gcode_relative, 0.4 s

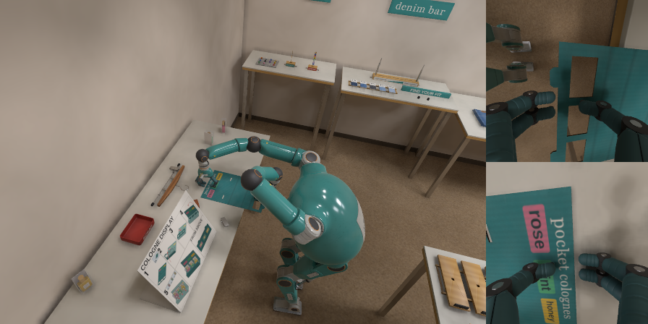R 638 -107 2, -11 1 -99, 99 -7 -11, 30, tips 0 -24 129, 12 23 131, -12 23 131. L 305 -71 8, 21 0 -98, 98 -6 21, 30, tips 0 24 130, 12 -23 131, -12 -23 131. Base. Camera 247 1063 1307, 12 -73 -67, -98 -21 6

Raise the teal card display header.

T1 G91 G1 X0.0 Y0.0 Z0.0 A0.0 B0.0 C0.0 S32.2
T2 G91 G1 X0.3 Y0.1 Z-5.8 A0.0 B0.0 C0.0 S29.9
